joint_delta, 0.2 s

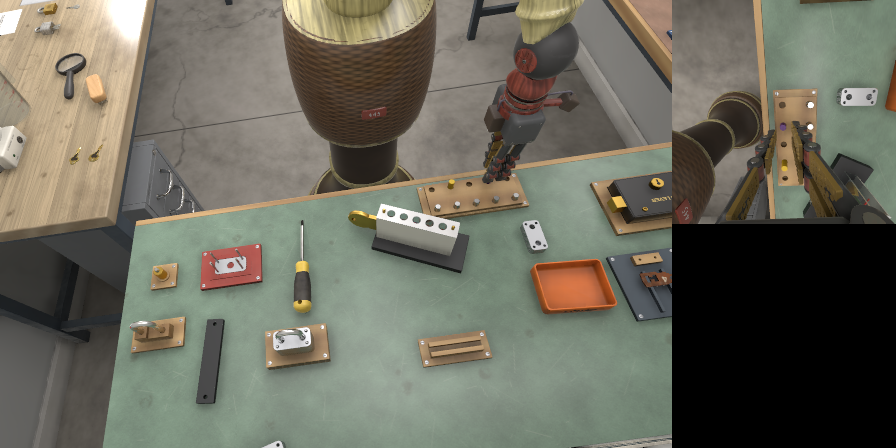R joints -26 24 22 114 -1 20 118, 446 198 70, -1 -1 -100, 100 -3 -1, 24. Torso joints 347. Base. Camera 902 -129 753, -50 0 -87, 15 98 -9

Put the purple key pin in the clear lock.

R499524514489512470492500 B500500500
